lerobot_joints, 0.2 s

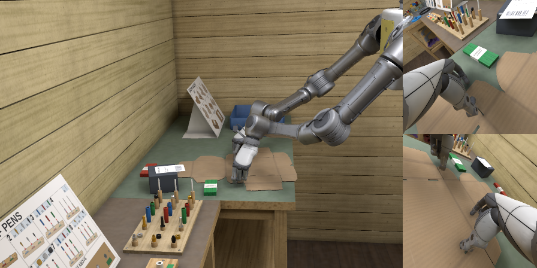R joints 37 32 -59 82 40 -42 16, 674 -123 18, 0 0 -100, 77 64 0, 49, tips 11 5 134, 16 94 135, 7 47 80, -11 43 71. L joints 40 15 -57 70 16 -89 133, 677 114 13, 13 -26 -96, -29 -93 21, 23, tips 15 -23 122, 17 -78 123, 6 -47 80, -11 -43 71. Torso joints 913. Base. Camera 500 1900 720, 17 -95 -27, -99 -16 -5
{"right_j1.pos": 37.3, "right_j2.pos": 32.2, "right_j3.pos": -58.6, "right_j4.pos": 81.7, "right_j5.pos": 39.5, "right_j6.pos": -42.0, "right_j7.pos": 15.9, "right_grip.pos": 47, "right_thumb_x.pos": 11.2, "right_thumb_y.pos": 5.4, "right_thumb_z.pos": 134.1, "right_index_x.pos": 16.0, "right_index_y.pos": 94.3, "right_index_z.pos": 134.8, "right_middle_x.pos": 6.7, "right_middle_y.pos": 47.2, "right_middle_z.pos": 80.3, "right_ring_x.pos": -10.6, "right_ring_y.pos": 43.4, "right_ring_z.pos": 71.5, "left_j1.pos": 39.7, "left_j2.pos": 15.2, "left_j3.pos": -56.9, "left_j4.pos": 70.2, "left_j5.pos": 15.8, "left_j6.pos": -88.7, "left_j7.pos": 133.3, "left_grip.pos": 22, "left_thumb_x.pos": 15.2, "left_thumb_y.pos": -23.3, "left_thumb_z.pos": 122.1, "left_index_x.pos": 17.0, "left_index_y.pos": -78.1, "left_index_z.pos": 123.1, "left_middle_x.pos": 6.4, "left_middle_y.pos": -47.2, "left_middle_z.pos": 80.1, "left_ring_x.pos": -10.6, "left_ring_y.pos": -43.4, "left_ring_z.pos": 71.4, "t1.pos": 913.2, "forward.pos": 0.0, "left.pos": 0.0, "turn_left.pos": 0.0}

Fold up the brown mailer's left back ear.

{"right_j1.pos": 36.9, "right_j2.pos": 31.8, "right_j3.pos": -58.8, "right_j4.pos": 80.6, "right_j5.pos": 39.6, "right_j6.pos": -41.0, "right_j7.pos": 15.5, "right_grip.pos": 47, "right_thumb_x.pos": 11.2, "right_thumb_y.pos": 7.5, "right_thumb_z.pos": 134.1, "right_index_x.pos": 15.9, "right_index_y.pos": 98.2, "right_index_z.pos": 135.3, "right_middle_x.pos": 6.7, "right_middle_y.pos": 47.2, "right_middle_z.pos": 81.1, "right_ring_x.pos": -10.6, "right_ring_y.pos": 43.4, "right_ring_z.pos": 71.5, "left_j1.pos": 39.8, "left_j2.pos": 14.6, "left_j3.pos": -57.2, "left_j4.pos": 69.0, "left_j5.pos": 15.6, "left_j6.pos": -87.9, "left_j7.pos": 133.5, "left_grip.pos": 23, "left_thumb_x.pos": 14.9, "left_thumb_y.pos": -22.9, "left_thumb_z.pos": 122.4, "left_index_x.pos": 16.8, "left_index_y.pos": -78.2, "left_index_z.pos": 122.9, "left_middle_x.pos": 6.4, "left_middle_y.pos": -47.2, "left_middle_z.pos": 80.1, "left_ring_x.pos": -10.6, "left_ring_y.pos": -43.4, "left_ring_z.pos": 71.3, "t1.pos": 912.6, "forward.pos": 0.0, "left.pos": 0.1, "turn_left.pos": 0.0}
